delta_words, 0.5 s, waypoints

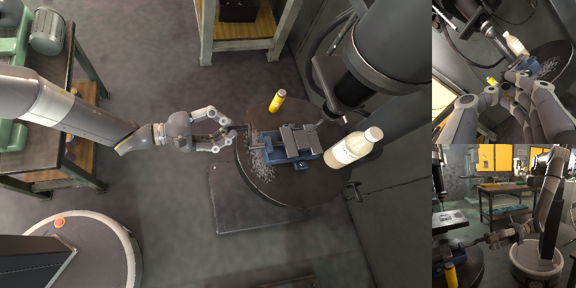R 80 591 308, 99 1 16, 11 72 -68, 0, tips 0 -10 175, 30 10 178, 0 12 178, -30 3 175. Camera 1465, 7 92 39, 100 -8 0

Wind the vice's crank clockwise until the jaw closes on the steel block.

R right 8 up 34 near 54 tipaway 57 tipleft 9t500511495i500493497m500491497r500501500
